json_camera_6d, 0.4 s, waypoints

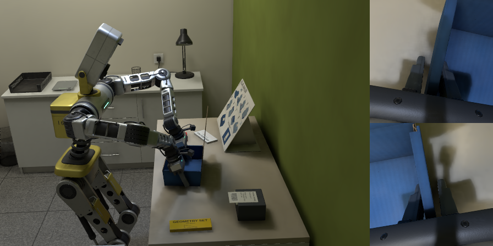R 8 272 1907, 41 88 26, -6 31 -95, 21. L 22 166 2135, 44 80 41, -9 49 -87, 22. Base. Camera 1059, -3 -91 -41
{"right": {"position": [0.008, 0.272, 1.907], "rotation": [0.910, -0.374, -0.179, -0.061, 0.306, -0.950], "gripper": 0.021}, "left": {"position": [0.022, 0.166, 2.135], "rotation": [0.895, -0.345, -0.283, -0.086, 0.488, -0.868], "gripper": 0.022}, "base": [0.000, 0.000, 0.000]}

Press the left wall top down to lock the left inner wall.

{"right": {"position": [0.009, 0.291, 1.911], "rotation": [0.902, -0.388, -0.188, -0.076, 0.286, -0.955], "gripper": 0.021}, "left": {"position": [0.025, 0.182, 2.147], "rotation": [0.895, -0.344, -0.284, -0.059, 0.540, -0.839], "gripper": 0.021}, "base": [0.000, 0.000, 0.000]}
